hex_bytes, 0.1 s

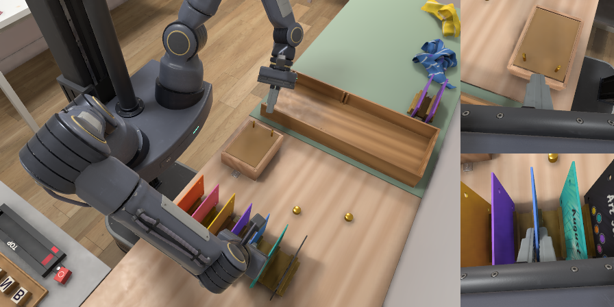R 49 766 301, 29 82 49, 83 5 -56, 6. L 125 739 728, -21 77 -61, -95 0 32, 0. Base. Camera 849, 0 80 60, 100 0 0

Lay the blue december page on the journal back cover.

8027FB7FF800800800FFF800800800800800800FF2800800800
